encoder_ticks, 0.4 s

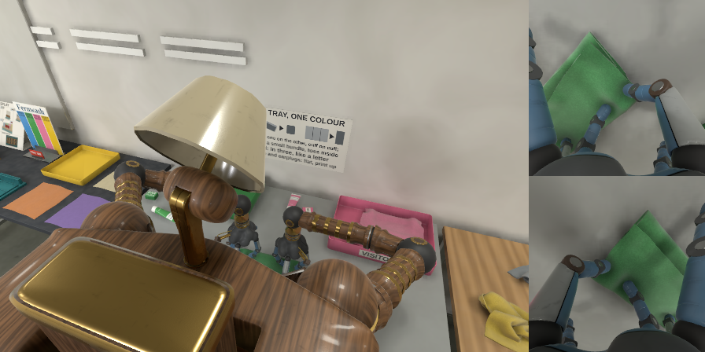R joints 34 75 -103 113 71 -84 -10, 563 -49 825, 0 0 -100, -2 100 0, 39, tips 0 -28 179, 146 0 158, 0 30 179, -146 0 157. L joints 45 87 -113 119 76 -71 -12, 556 159 826, 0 -1 -100, -3 100 -1, 38, tips 0 28 179, 146 0 157, 0 -29 179, -144 0 159. Torso joints 313. Base. Camera -249 -229 1908, 75 27 -60, 34 -94 -1
2437,2906,871,3334,2854,1097,1939,39,0,-28,179,146,0,158,0,30,179,-146,0,157,2560,3037,765,3398,2910,1236,1914,38,0,28,179,146,0,157,0,-29,179,-144,0,159,313,0,0,2048

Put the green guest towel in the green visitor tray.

2432,2904,871,3329,2852,1097,1939,28,0,-20,179,146,0,158,0,27,179,-146,0,157,2554,3035,765,3394,2910,1234,1917,22,0,20,179,146,0,157,0,-20,179,-147,0,157,312,0,0,2048
